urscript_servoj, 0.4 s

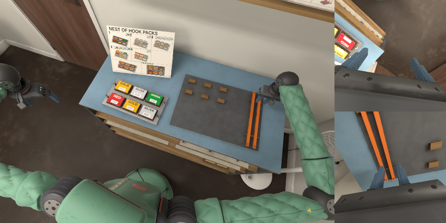R joints 118 76 -108 96 97 -97 28, 708 -626 163, 0 0 -100, 14 99 0, 30. L joints 126 87 -90 130 116 -115 68, 445 469 291, 0 0 -100, -34 94 0, 110. Torso joints 464. Base. Camera 214 -148 1000, 37 5 -93, 17 -99 2
servoj([2.0546, 1.3226, -1.8894, 1.6772, 1.7000, -1.7017, 0.4822]) # right
rq_move(185) # right
servoj([2.2078, 1.5230, -1.5769, 2.2695, 2.0256, -2.0131, 1.1944]) # left
rq_move(0) # left
set_torso([0.464])
set_base([0.000, 0.000, 0.0000])

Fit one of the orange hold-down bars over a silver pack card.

servoj([1.9832, 1.4095, -1.8950, 1.7760, 1.6495, -1.6315, 0.4955]) # right
set_base([0.000, 0.000, 0.0004])
